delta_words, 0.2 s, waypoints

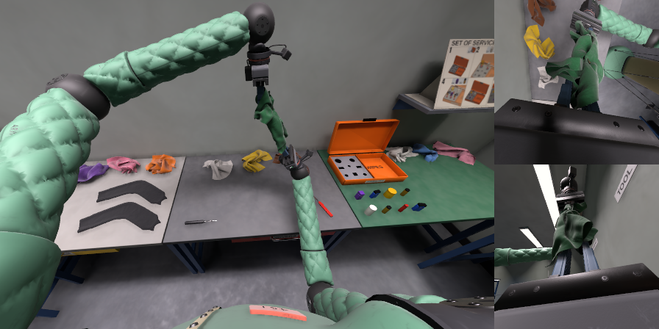R 136 420 563, -58 -81 7, 13 0 99, 22. L 47 249 567, 9 100 -1, 0 -1 -100, 18. Base. Head -5 44. Camera 1582, 0 70 71, 100 0 0

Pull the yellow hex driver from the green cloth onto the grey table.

R away 2 open 2 L right 0 close 9 B500500500
